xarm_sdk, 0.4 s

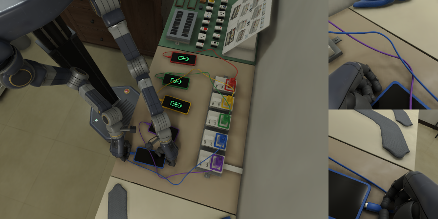R 469 -162 -4, 29 14 -95, 40 -91 -1, 0, tips 17 39 106, 19 53 108, 7 45 62, -10 43 56, -22 42 50. L 617 -75 5, -13 -44 -89, -99 -3 16, 20, tips 13 -22 105, 17 -71 107, 6 -44 74, -10 -40 66, -21 -39 59. Base. Camera 708 -115 920, -26 25 -93, 75 66 -4
right.set_servo_cartesian([468.9, -161.6, -4.1, -179.5, -18.7, 23.7])
right.set_gripper_position(0)
right.move_thumb(16.6, 39.4, 105.9)
right.move_index(19.1, 52.9, 108.0)
right.move_middle(6.7, 45.2, 62.3)
right.move_ring(-10.2, 42.9, 55.6)
right.move_little(-21.9, 41.7, 50.4)
left.set_servo_cartesian([616.9, -75.2, 4.7, 170.1, -25.3, -84.0])
left.set_gripper_position(177)
left.move_thumb(13.3, -22.2, 105.3)
left.move_index(16.9, -70.7, 107.2)
left.move_middle(6.4, -43.9, 74.0)
left.move_ring(-9.6, -39.8, 65.6)
left.move_little(-21.2, -39.1, 59.4)
base.move(0.0, 0.0, 0.0)

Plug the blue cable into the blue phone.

right.set_servo_cartesian([473.0, -159.0, -2.4, -179.9, -19.6, 24.2])
right.move_thumb(20.3, 57.0, 94.3)
right.move_index(22.9, 35.7, 95.3)
right.move_middle(6.7, 45.0, 61.9)
right.move_ring(-10.1, 43.5, 55.5)
right.move_little(-22.3, 42.6, 50.6)
left.set_servo_cartesian([606.3, -76.3, -12.4, 169.1, -24.5, -84.5])
left.set_gripper_position(199)
left.move_thumb(15.3, -20.2, 107.2)
left.move_index(16.4, -71.6, 107.8)
left.move_middle(6.4, -43.9, 74.1)
left.move_ring(-9.7, -39.8, 65.3)
left.move_little(-20.6, -38.5, 59.4)
